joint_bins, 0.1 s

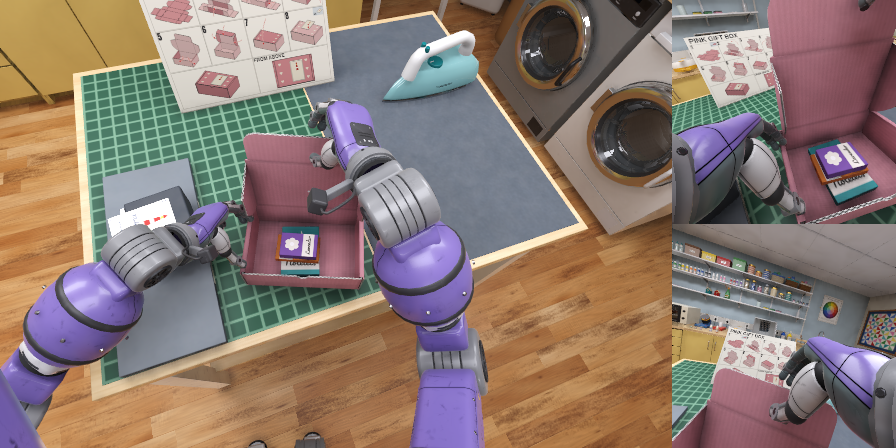R joints 58 28 -11 122 28 -80 40, 574 -163 284, 47 35 -81, 88 -14 46, 36, tips 15 20 125, 21 72 125, 4 71 126, -13 73 122. L joints 60 24 -46 110 33 -75 59, 505 -16 88, -7 -43 -90, -100 9 3, 79, tips 15 0 125, 23 -94 125, 6 -94 126, -10 -40 66. Torso joints 465. Base. Camera 222 -121 719, 43 -11 -90, -13 -99 6

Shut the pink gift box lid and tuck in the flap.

127 128 128 128 128 129 128 74 128 129 128 128 127 128 128 127 128 128 127 128 127 128 128 127 126 129 129 211 128 128 128 128 128 128 128 128 128 128 128 128 128 128 128 128
